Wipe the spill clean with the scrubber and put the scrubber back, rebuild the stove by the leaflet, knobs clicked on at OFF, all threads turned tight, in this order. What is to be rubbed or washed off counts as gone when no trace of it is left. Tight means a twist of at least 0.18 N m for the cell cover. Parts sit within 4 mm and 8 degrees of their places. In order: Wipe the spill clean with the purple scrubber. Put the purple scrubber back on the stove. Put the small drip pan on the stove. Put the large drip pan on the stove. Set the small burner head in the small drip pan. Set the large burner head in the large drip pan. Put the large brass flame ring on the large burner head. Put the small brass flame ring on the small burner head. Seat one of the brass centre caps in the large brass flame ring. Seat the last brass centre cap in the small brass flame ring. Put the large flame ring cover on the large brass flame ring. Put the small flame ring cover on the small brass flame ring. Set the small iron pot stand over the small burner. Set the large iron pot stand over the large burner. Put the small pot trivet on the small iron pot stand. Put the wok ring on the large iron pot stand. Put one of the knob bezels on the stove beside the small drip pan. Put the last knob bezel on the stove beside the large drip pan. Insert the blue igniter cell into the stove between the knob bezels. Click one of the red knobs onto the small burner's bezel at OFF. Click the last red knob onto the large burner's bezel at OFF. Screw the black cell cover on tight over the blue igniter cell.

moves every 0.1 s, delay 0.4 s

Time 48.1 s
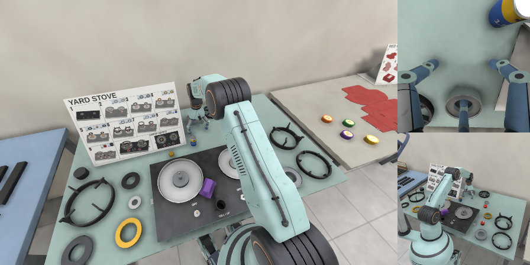C550 R496666402501600496402502518106t500440647i552530647m447531647e520561332 E472549

R497486510501500500500
R493491518
R490494526502500501500
R489494531502499501500
R490497529502499501500
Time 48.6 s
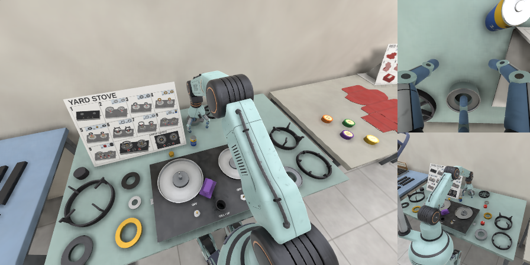C550 R496661402501600495402502518104t500440647i552530647m448530647e520559331 E472549

R492502523502500501500
R495506513502500500500
R498508505
hold
R500502501
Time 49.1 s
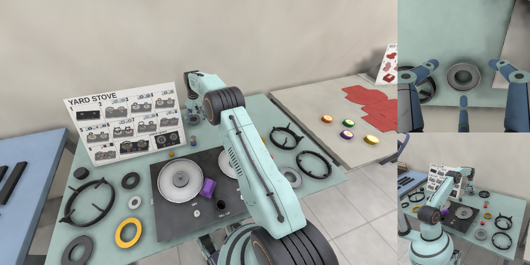C550 R491657415500600498401501517104t500440647i552530647m448530647e519573337 E472549

hold
hold
hold
R501504500500500501500
R501508501
